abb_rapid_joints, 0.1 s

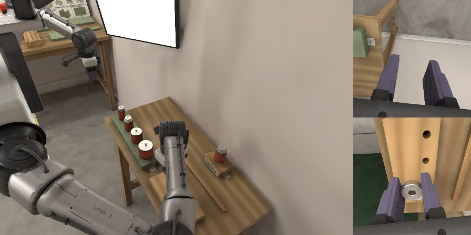R joints 76 61 -80 125 83 -91 -35, 417 -273 138, 1 0 -100, 99 13 1, 25. L joints 120 71 -122 137 94 -81 -122, 349 310 188, 0 0 -100, 7 100 0, 35. Torso joints 273. Base. Camera 131 -699 842, 42 61 -67, 85 -53 6
T_ROB_R: MoveAbsJ [75.9,61.5,-80.3,125.2,82.6,-91.5,-34.6], vmax, fine, tool0;
T_ROB_R: g_MoveTo 25.3;
T_ROB_L: MoveAbsJ [120.5,71.4,-122.3,137.0,93.9,-81.2,-121.6], vmax, fine, tool0;
T_ROB_L: g_MoveTo 35.3;
Set_torso [273.0];
Set_base [0.0,0.0,0.0];

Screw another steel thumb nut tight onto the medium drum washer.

T_ROB_R: MoveAbsJ [78.7,53.6,-81.9,125.7,83.9,-93.4,-35.7], vmax, fine, tool0;
T_ROB_R: g_MoveTo 16.3;
T_ROB_L: MoveAbsJ [120.5,71.5,-122.3,137.0,94.0,-81.3,-121.7], vmax, fine, tool0;
Set_base [-0.1,0.0,0.0];
